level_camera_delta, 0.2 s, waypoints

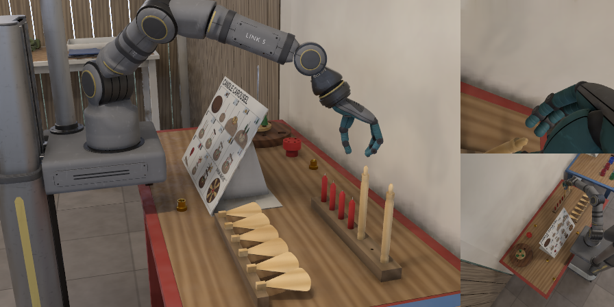R 259 368 1041, -1 100 1, 97 1 -26, 26, tips 13 20 104, 20 59 105, 5 59 105. Base. Camera 594, -1 34 94, 100 2 0

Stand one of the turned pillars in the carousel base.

R503501487499502500501t500500500i500500500m500500500 B500500500
